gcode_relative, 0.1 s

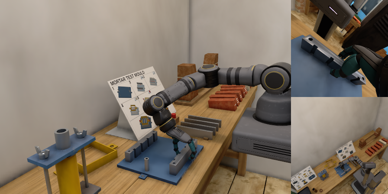R 329 242 37, -2 -12 -99, -100 7 1, 41, tips 13 12 104, 18 66 105, 3 66 105. Base. Camera 19 1013 508, 50 -82 -29, -86 -51 -4

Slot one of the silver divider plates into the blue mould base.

G91 G1 X-0.7 Y-0.5 Z10.3 A0.0 B0.0 C0.0 S40.6
